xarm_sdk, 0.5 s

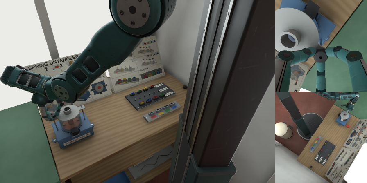R 473 -242 164, -1 0 -100, 84 54 -1, 23, tips 0 -21 152, 17 10 152, -17 10 152. Base. Camera 107 386 759, -3 -80 -60, -100 4 0
arm.set_servo_cartesian([473.0, -241.6, 164.4, -179.6, 0.0, 122.4])
arm.set_gripper_position(134)
arm.move_thumb(0.0, -20.7, 152.1)
arm.move_index(16.6, 9.6, 151.5)
arm.move_middle(-17.4, 10.1, 152.2)
base.move(0.0, 0.0, 0.0)

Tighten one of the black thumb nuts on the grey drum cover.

arm.set_servo_cartesian([471.8, -242.0, 164.2, -179.9, -0.2, 126.7])
arm.set_gripper_position(152)
arm.move_thumb(0.0, -23.1, 152.2)
arm.move_index(18.1, 10.9, 151.9)
arm.move_middle(-18.8, 11.3, 152.4)
base.move(-0.2, 0.0, 0.0)
